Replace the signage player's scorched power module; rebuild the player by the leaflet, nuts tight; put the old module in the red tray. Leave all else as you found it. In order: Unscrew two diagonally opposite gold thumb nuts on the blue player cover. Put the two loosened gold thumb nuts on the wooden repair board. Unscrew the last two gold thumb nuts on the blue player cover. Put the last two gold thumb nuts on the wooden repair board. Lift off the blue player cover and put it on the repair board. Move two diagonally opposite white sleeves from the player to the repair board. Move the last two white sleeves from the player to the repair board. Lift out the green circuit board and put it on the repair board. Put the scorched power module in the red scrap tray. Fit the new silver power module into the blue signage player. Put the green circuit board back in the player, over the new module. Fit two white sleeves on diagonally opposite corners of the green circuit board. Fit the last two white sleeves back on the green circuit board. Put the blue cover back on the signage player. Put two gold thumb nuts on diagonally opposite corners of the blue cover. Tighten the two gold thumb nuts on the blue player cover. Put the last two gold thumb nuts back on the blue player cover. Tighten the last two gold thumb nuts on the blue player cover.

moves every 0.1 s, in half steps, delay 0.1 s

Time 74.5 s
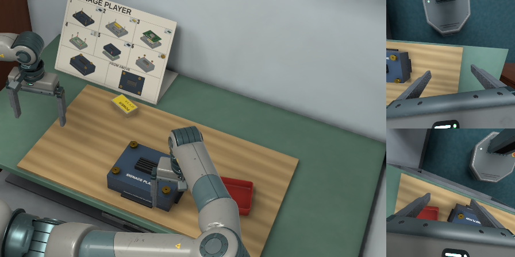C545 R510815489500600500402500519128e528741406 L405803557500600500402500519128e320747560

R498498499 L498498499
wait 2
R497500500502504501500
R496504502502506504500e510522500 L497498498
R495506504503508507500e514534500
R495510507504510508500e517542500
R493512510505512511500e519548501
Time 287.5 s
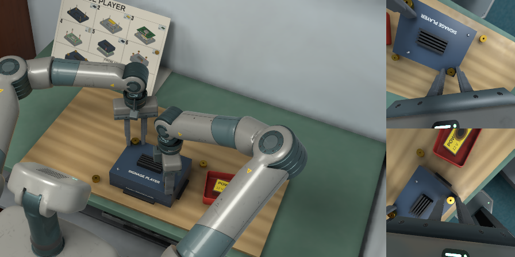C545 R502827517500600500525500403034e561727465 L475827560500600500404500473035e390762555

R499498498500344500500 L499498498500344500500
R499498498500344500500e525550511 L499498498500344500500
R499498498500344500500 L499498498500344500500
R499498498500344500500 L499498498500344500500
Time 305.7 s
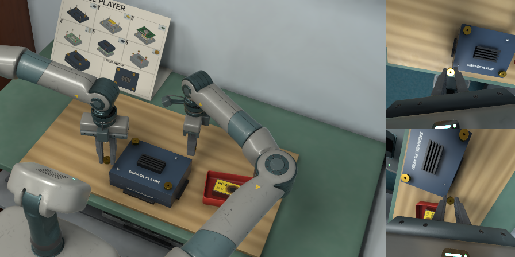C545 R518823550501600501506499600023e566764480 L457819532500600500600500504022e374739548

R455502487500378500500e485510515 L545524493500370500500e561472489
R463502490500404500500 L534526494500398500500
R477502493500440500500 L522518495502436499500
hold
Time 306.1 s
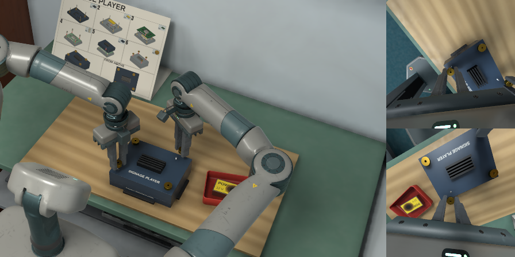C545 R510824548500600500441500581023e563765482 L465822531500600499571500570022e383734546

hold
hold
hold
hold
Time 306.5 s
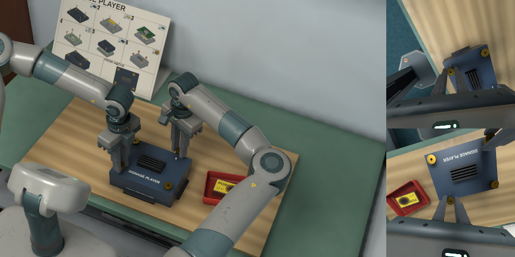C545 R509824548500600500431500572023e563766483 L466824531500600500561500579022e385733545

L504496494
L508494492
L508494492
hold
hold
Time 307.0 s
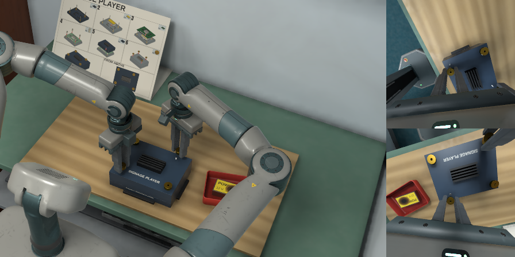C545 R509824548500600500431500572023e563766483 L467823530500600500561500579022e386733545

hold
R490502487 L486504508
R482506479 L475510518
R482510479 L474514516
R488512488 L482514510
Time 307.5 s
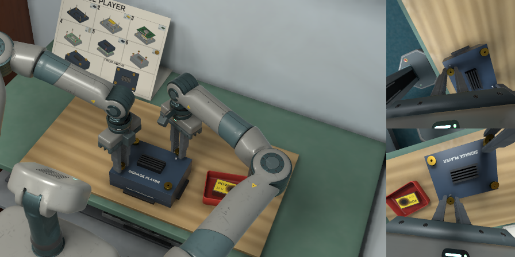C545 R508824547500600500431500572023e563766483 L466824531500600500561500579022e385734545

R495510493 L493512503
R498510496500508500500e498496501 L498510501
R499506498500548500500e495472498
R499502498500592500500 L499502498500504500500
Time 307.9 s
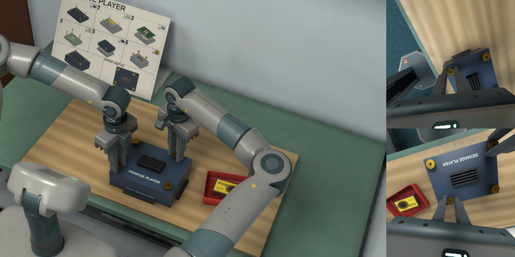C545 R507826546500600500431500573023e563767483 L464826533500600500561500579022e383735546

R498500501502628499500 L500498500500542500500
R498500501502646499500e495476498 L502498499500588500500
R500500500502654499500 L502498499500626500500
R500500500502656499500 L502498499500646500500e495542519
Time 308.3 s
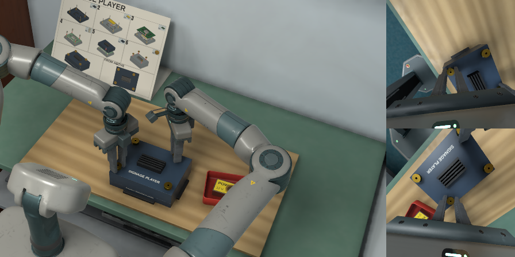C545 R507827546500600500483500598023e563762482 L463827533500600500574500567022e383737547

R500500500503656501500 L502498499499654498500
R500500500503656501500 L502498499500656500500
R500500500502656499500e495476498 L502498499500656500500e498542516
R499500498500656500500 L502498499499656498500
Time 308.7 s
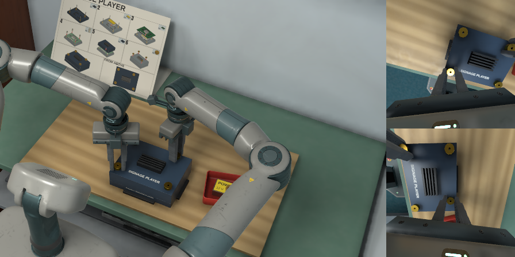C545 R507827546500600500563500578023e562758481 L463827533500600500600500493022e382744550

R501500497500656500500 L502498499499658498500
R501500497500656500500 L502498499500658500500e499538513
R501500497500656500500 L502498499500658500500
R501500497500656500500e489468496 L502498499499658498500
